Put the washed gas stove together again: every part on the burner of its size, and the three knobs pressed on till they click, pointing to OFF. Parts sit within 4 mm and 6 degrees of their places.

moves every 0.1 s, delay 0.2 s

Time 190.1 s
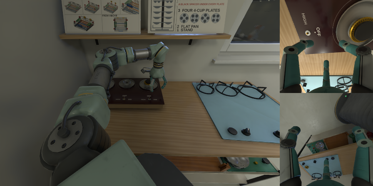C540 R612565217500600500437500577142t500418647i571541647m429541647e616531152 L529607392499600500459500591077t500547647i540477646m459476646e464549364 E550540

L536511497500502499500
L520506497
hold
hold
hold
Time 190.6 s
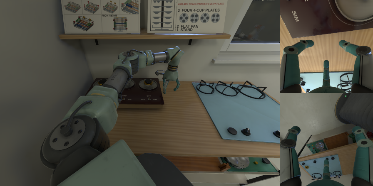C540 R611565217500600500437500577142t500418647i571541647m429541647e616531152 L549613392500600499464501593077t500547647i540477646m459476646e485552362 E550540

hold
hold
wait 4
B502498498
B510493491
B521485481
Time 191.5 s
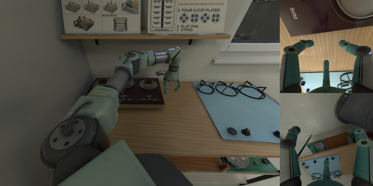C540 R611565217500600500437500577142t500418647i571541647m429541647e616531152 L550613392500600499464501593077t500547647i540477646m459476646e486552362 E550540

B532476471
B540469463
L505499498501500501500 B546464457
B549461453
B549460452
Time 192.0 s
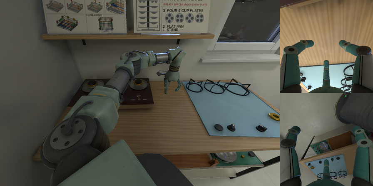C540 R613565217500600500437500577142t500418647i571541647m429541647e618531152 L552614392500600499464501593077t500547647i540477646m459476646e490552361 E551540

B547462455
L496497498 B542467460
B535473467
B526481475
B515489486
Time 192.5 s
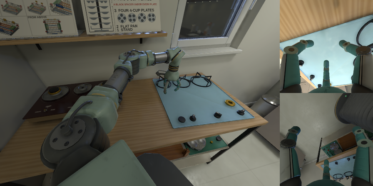C540 R611565217500600500437500577142t500418647i571541647m429541647e615531152 L549613392500600500464500593077t500547647i540477646m459476646e484552362 E550540

B507496493
B508498493
B518496486
B529492478
B539489471
